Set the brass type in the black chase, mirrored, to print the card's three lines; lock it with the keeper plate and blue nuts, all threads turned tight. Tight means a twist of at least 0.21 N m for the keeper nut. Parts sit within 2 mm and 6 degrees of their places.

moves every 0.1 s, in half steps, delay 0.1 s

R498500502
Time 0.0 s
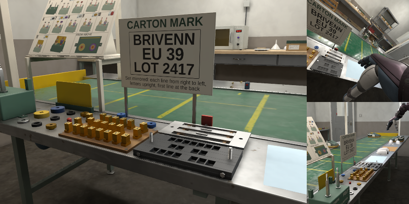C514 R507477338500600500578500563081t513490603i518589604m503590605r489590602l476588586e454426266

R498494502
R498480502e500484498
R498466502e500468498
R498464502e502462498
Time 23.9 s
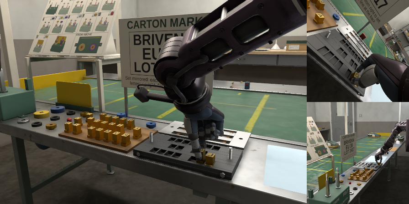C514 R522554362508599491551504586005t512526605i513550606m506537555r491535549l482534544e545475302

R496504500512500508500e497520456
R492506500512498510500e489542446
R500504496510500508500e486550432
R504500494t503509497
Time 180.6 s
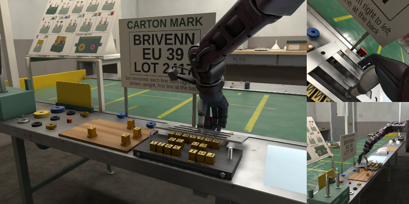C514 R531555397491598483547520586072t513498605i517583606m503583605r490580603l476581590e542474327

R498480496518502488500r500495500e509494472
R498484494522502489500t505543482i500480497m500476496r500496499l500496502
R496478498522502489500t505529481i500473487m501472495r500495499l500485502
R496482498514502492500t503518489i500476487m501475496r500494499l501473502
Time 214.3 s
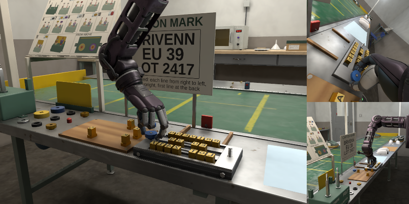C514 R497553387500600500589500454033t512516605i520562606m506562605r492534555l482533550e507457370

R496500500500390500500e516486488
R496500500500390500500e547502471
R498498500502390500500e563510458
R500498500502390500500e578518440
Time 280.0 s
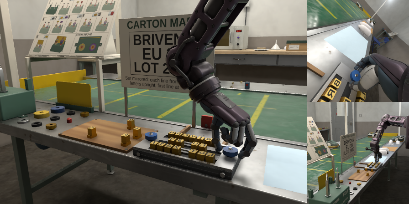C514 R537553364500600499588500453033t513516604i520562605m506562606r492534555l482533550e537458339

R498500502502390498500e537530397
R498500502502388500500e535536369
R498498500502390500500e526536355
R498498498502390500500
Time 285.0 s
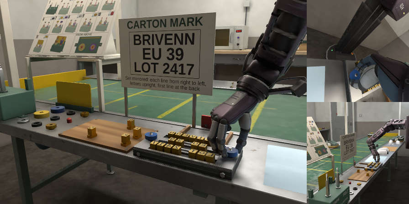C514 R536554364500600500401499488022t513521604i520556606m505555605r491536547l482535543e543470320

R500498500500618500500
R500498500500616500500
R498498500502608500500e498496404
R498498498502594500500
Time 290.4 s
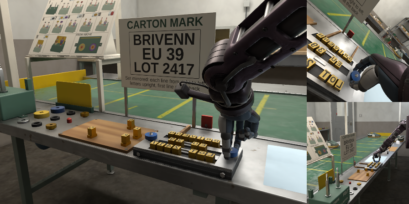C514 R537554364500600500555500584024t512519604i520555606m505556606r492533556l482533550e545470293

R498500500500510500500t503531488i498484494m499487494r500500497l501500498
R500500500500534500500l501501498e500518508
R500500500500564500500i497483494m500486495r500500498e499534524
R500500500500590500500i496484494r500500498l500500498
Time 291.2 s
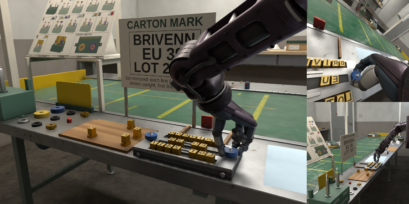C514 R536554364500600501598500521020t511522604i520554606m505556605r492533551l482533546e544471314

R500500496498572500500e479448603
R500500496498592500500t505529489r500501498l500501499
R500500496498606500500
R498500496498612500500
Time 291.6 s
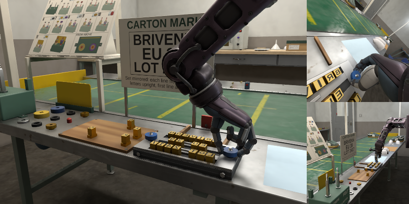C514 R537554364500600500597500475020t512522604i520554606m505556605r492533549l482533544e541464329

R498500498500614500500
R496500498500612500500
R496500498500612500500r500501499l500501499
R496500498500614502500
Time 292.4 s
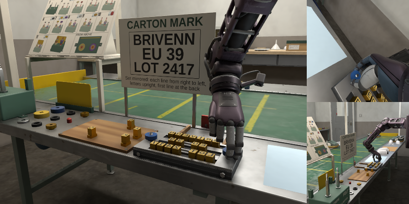C514 R537554363500600499462499407020t513522604i520554606m505556605r492535547l482535543e538467337

R496500502502604502500
R496500502500586500500
R496500504500560500500
R496500504502530500500
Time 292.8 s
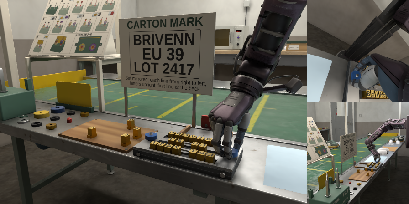C514 R537554363500600499412499452020t510522604i520554606m506556605r491536547l482535543e541468329

hold
Rt508529488
hold
R496500506502496500500t507522493i498488496m499488496
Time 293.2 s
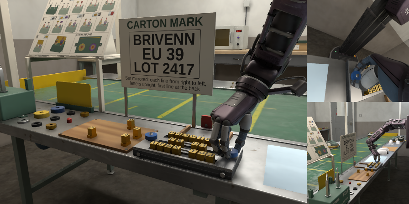C514 R537554363500600499409499459020t509522604i520553606m506557605r491536547l482535543e541468328

R496498506502486500500t502508498i499496499m499496499
R494498506502474500500t499499500i500501500m500501500
R494498504500452500500t499497500i499503500m500503500
R496498504500430500500t499495500i499504500m500505500
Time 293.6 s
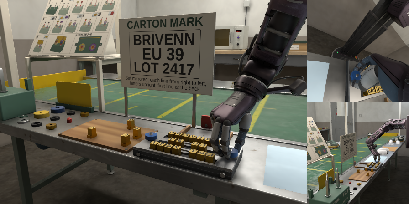C514 R537554363499600500414499448024t510520604i521555606m506558605r491536547l482535543e540468331

R496498502500416500500t500495500i499508499m500507500r500500501l501498502
R496498500502412500500t502496500i499507499m500503500r500498505l500499502
R498498498500412500500t502499500i500505499r500499504l500498505e485480534
R500498498500412500500t502501500i500501500l500499503
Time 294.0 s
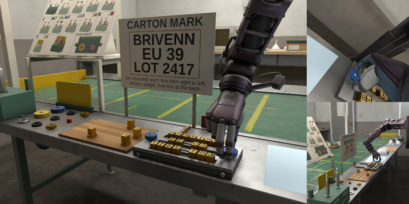C514 R536554364499600500456500410035t511515604i520563605m506563605r491534550l482534545e537466339

R498500500500410498500i500498500r500500502
R498500500500412498500m499499500l501499502
R498498500500420500500r500500502e490478518
R498498500500432500500l501500501
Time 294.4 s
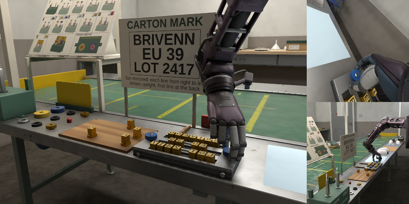C514 R536554364500600500518500402033t512516604i520562605m505562605r491534553l482532548e535462343

R496498500500458500500r500500502l500500501
hold
Rl500500501
hold
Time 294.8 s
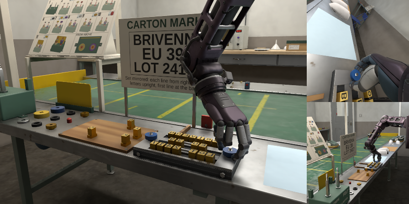C514 R536554364500600500542500409033t512516604i519562605m505562605r491534555l482532549e534460344

Rr500500501
Rt501505500i500496500m500495500
hold
Ri500496500m500495500
Rt500504500i500501500m501500500
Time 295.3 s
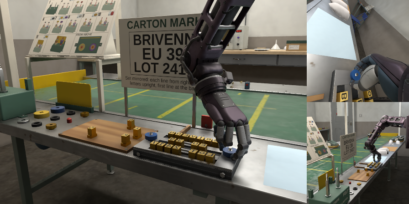C514 R536554364500600499541500409026t513521605i520559605m505559606r491534555l482532550e534460344

Rt500504500m500501500
Rt500505499i500497500m500496499
Rt501515495i499490498m499489496r500500498l500501499
Rt503525490i499485496m499484494l501500498
R498500498500506500500t503527489i498485495m500484493r500500498
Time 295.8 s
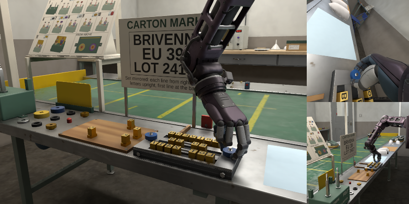C514 R536554364500600499541500409022t513523604i520558605m504557605r491534554l482533549e534460344

R498500498500516500500t503527489i498485495m500485494r500500498l501501498
R498500498500522500500r500500498l501500498
R500500498500526500500r500500498
R498500498500526500500m500487495r500500498l500500498
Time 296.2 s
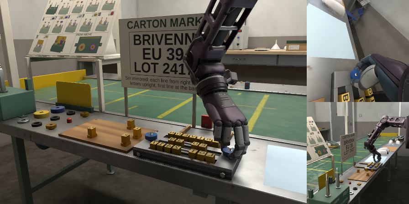C514 R536554364500600500529500404020t511524604i520557605m504556605r491534552l483533546e534461343

R498500498500526498500
R498500498500526498500i498486496r500500498l500500498
R498500498500526500500
R498500498500526500500t508527489r500501498l500501498
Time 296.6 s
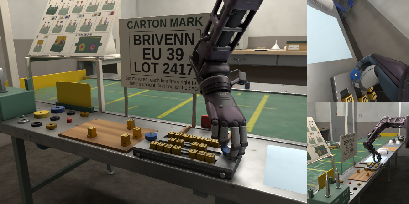C514 R536554364500600500513500401020t509524604i520557605m505555605r492534550l482533545e535462343

R498500498500526500500
R498498498500526500500t510528489r500501498
R498498498500526500500
R498500498500526500500t512528488r500501499l500501499
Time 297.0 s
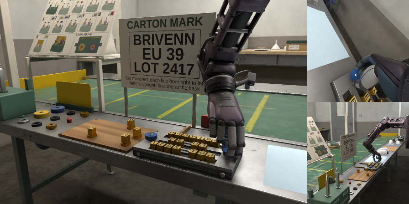C514 R536554364500600500495500400019t507524604i520556605m505555605r492535548l482534543e536464341

R498500498500526500500
R498500498500526500500
R498500498500528500500t514528488r500501499
R498498498500528500500
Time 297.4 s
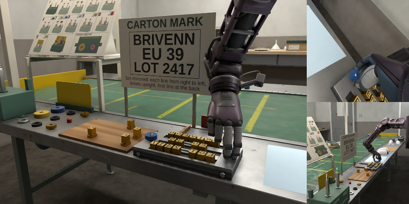C514 R536554364500600499477499403019t507524604i520556605m505555605r492536547l482535542e536465340

R498498498500528500500t515528488
R498500498500526500500
R498500498500526500500t517528488
R500500498500522498500
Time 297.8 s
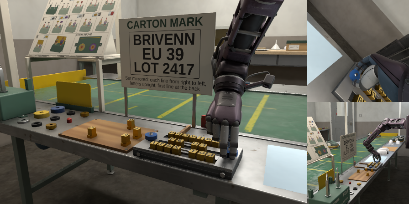C514 R536554364499600499458499409018t507524604i521557605m504553604r492537547l482535542e537467338

Rt517528487i497485495m500491496
Rm500495498
hold
hold
R506498494500512500500
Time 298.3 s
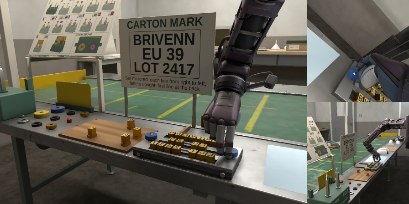C514 R535554364499600500453499412015t509526603i519557605m504550603r492537547l482535542e537467338

R506498494500522500500
R506500492500526498500e504496490
R506498492500526498500t516526487i498483494
R506498492500528498500
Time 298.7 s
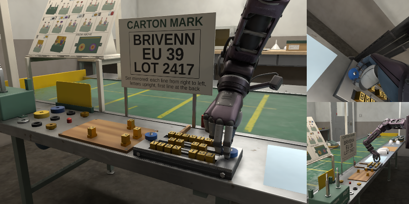C514 R535554365499600500440500420014t509527603i519557605m504550603r492537547l482535542e538467337

R506500492500526500500
R506498490500518500500
R506498490
R506498490498502498500m500498499
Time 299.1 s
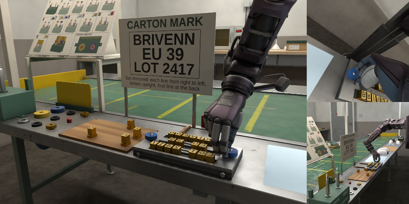C514 R535554365499600500430499428013t508528603i519557605m504549603r492537547l482535542e539468335

hold
hold
Rt510513496i499491498m500499500
Rt501500500i500499500m500499500
Rt500498500i500502500m500502500
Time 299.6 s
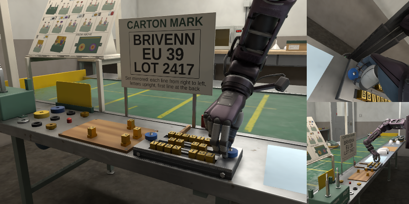C514 R535554365499600500431499428014t507527603i519557605m504549603r492537547l482535542e539468335

Rt501496500i500504500m500504500
Rt505492500i500509500m500509500r500500501l500500501
Rt509491501i500505500m501511501r500497503l500499502
Rt510493501i500501500m501512501r500499504l501498505
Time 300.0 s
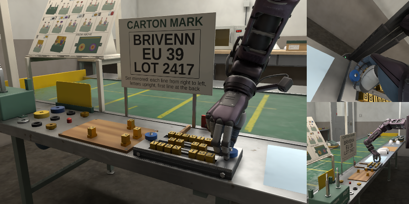C514 R536554363499600499430499428030t509518603i519564605m504558604r492536548l482535543e539468335

R498498500t505497501m501506501r500498506l500499503
Rt501500501m501501501l500499502
Rr500499504l501499502
Rl501499503
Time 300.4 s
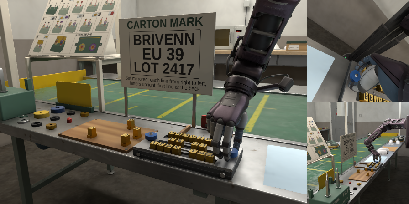C514 R536554363499600499430499428035t513515604i519562605m506563605r492534554l482533547e539468335

Rr500500502
hold
R498498500500498500500t500501500l500500501
R498498500500488500500
R498498500500474500500
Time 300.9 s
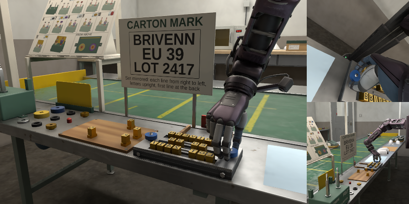C514 R536554364499600499431499427034t513516604i519562605m506563605r492534556l482532549e539468335

R498498500502452500500
R498498502502434500500
R496498500500426498500
R496498500498424498500
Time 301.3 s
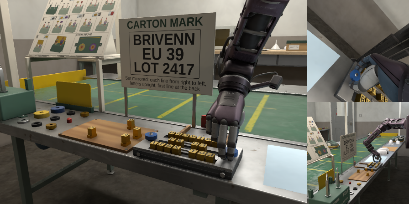C514 R536554364499600500462500408033t513516604i519562605m506563605r492534556l482532550e537466339

R498498500500424500500
R498498500500432500500e490478518
R498498498500456500500
hold
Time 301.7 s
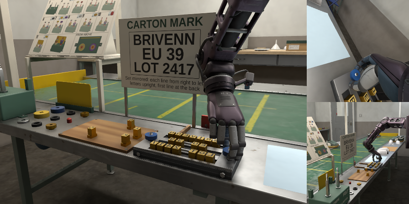C514 R536554364500600500511500401033t513516604i519562605m506563605r492534556l482532550e535462343

hold
hold
Rt500505500i501496500m500495500
hold
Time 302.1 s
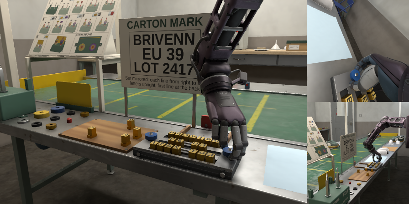C514 R536554364499600500514500401032t513517604i520561605m506562605r492534556l482532550e535462343

Ri500496500m500495500
Rt500504500i500496500m500495500
Rt500504500i500501500m499500500
Rt500506499i500498500m499497499
Rt501517495i499492498m499492497r500500498l500501499
Rt502526490i498486496m500487495l501500498
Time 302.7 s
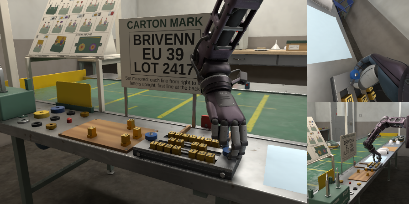C514 R536554364499600500514500401022t513523604i520558605m505557605r492534555l482533549e535462343

R498500498500504498500t503527489i498485495m500487494r500500497
R498500498500514498500t503528488i498484495m500486494l501500498
R498500498500522500500r500500498l500500498
R498500498500526500500r500500498l500500498
R498500498500526500500r500500498l500500498
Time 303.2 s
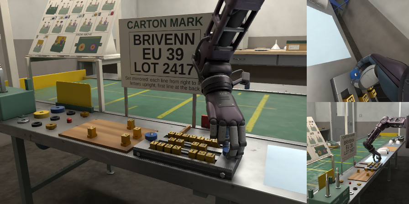C514 R536554364500600500506500400020t512524604i521557605m505556605r492534553l483533547e535463342

R498500498500524500500
R498500498500524500500t507528489r500500498l500501498
R496500498500526500500
R496500498500526500500
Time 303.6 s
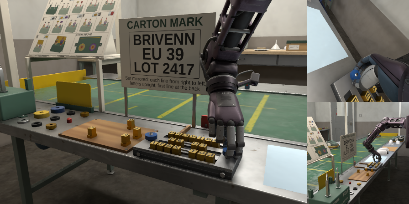C514 R536554364500600500488499401020t509524604i521556605m505556605r492534550l483533545e536464341

R496500498500526500500t510528488r500501498l500501499
R496500498500526500500
R498500498500526500500t512528488m499487495
R498500498500526500500
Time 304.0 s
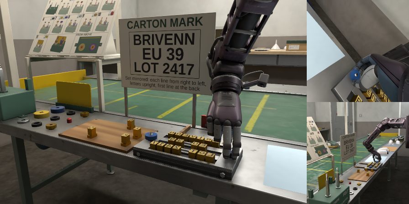C514 R536554364500600500468499405019t507524604i521556605m506555604r492534548l482534543e537466339

R498500498500526500500t514528488r499501499l500501499
R498500498500526500500
R498498498500526500500t516528488i496486495
R500498498500522500500
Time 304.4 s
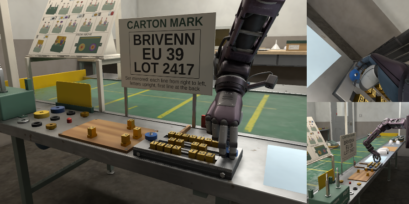C514 R536554364499600499452499412017t506525603i522556605m505553604r491535547l482535542e537467338

Rt516528488i496483495m500492497r500501500
hold
hold
R504500494500512498500
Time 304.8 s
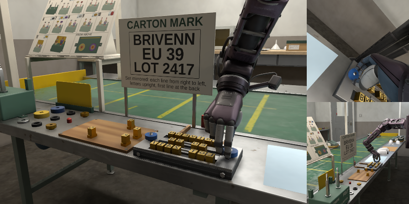C514 R535554364499600500446499416015t508526603i519557605m505550603r491536547l482535542e538467337

R504500494500522498500t516527488i498483494m500495498
R504500494500526498500
R504500492500526498500
R506500492500528500500
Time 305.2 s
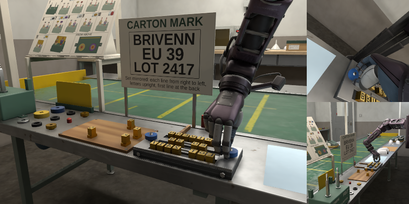C514 R535554365499600500435499424014t508526603i519556605m505550603r491536547l482535542e539468335

R506500492500526500500t517527487
R506500492500518498500
hold
Rt508526489i498484495m500491496
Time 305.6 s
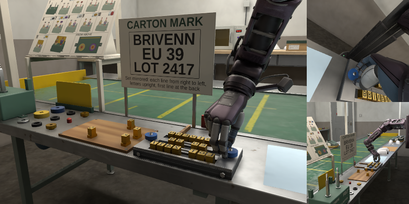C514 R535554365499600500425500434012t507528603i520556605m505549603r491536547l482535542e539468333

R506498490
Rt509526489i498482494m500491496
Rt511520492i498485495m500494497l500500501
Rt511506499i499494498m500502500r500499503l501498502
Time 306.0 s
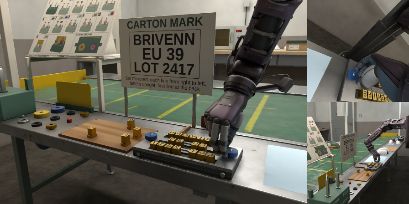C514 R535554365499600500425500434006t503533601i520555605m504547603r491536547l482535543e539468333

Rt509490503i499504500m501512502r500497505l501497505
Rt508484503i500507500m501515502r500499504l501498506
Rt510483503i500507500m501515502l500499505
Rt512487501m501509501r500500502
Rt506495500i500501500m500506501
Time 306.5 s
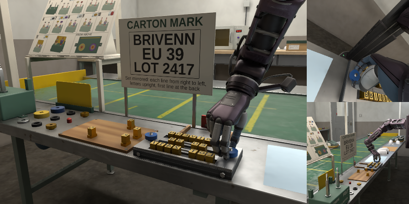C514 R536554363500600500424500435033t511517605i520562605m505562605r492535552l482533549e540468332

Rt501500500m500501500r500500502l500500501
Rt498503500m500499500r500500502
hold
R496500500500500500500m499498500
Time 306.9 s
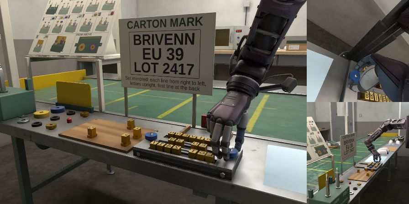C514 R536554363500600500425500434036t513515605i520563605m506564605r492534554l482533550e540468333

Rr500500501
hold
R498500502500498500500t500501500
R498498502500488500500m499499500
R498498502500476500500
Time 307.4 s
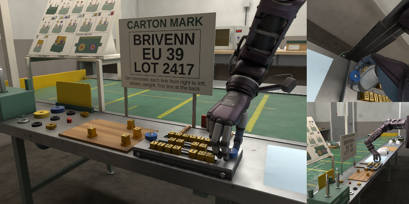C514 R536554363499600500426499433034t513516604i520563605m506563605r492534555l482533550e540468333

R498498500500454498500m500499500e489488528
R498498500500434498500
R498498500500420500500
R498498500500414500500
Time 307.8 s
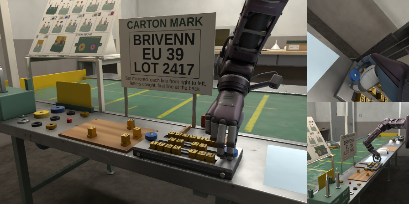C514 R536554364499600500462500408033t513516604i520563605m505562605r492534555l482533550e537466339

R498498500500414500500
R498498500500420498500
R498498498500448498500
R498498500
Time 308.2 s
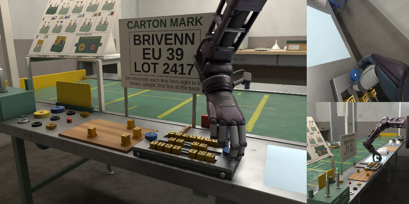C514 R536554364500600500513500401033t513516604i520563605m505562605r492534555l482533550e535462342

hold
hold
hold
Rt500505500i500495500m500495500
hold
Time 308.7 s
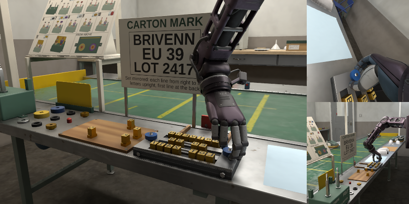C514 R536554364500600500514500401032t513517605i520562605m505561605r492534555l482533550e535462342

Ri500495500m500495500
Rt500504500i500499500
Rt499500500m500499500
Rt500511497i499494499m500495498r500500499l500500499
Rt502521493i499488497m500489496r500500497l501500498
Rt503528488i498484495m499485493
R498500500500504500500t503527489m499486494l501501498
